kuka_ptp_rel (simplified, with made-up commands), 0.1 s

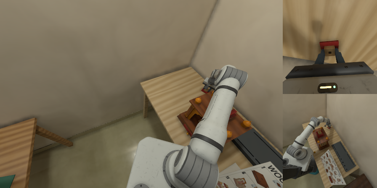R joints 18 72 60 -5 35 15, 768 -245 26, 21 -12 -97, 50 87 0, 33. Torso joints 537. Base. Camera -5 169 819, 57 15 -81, 26 -97 0

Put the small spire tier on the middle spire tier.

PTP_REL {A1 0.00, A2 -0.93, A3 1.06, A4 -0.02, A5 -0.15, A6 0.02}
GRIP(0.0)
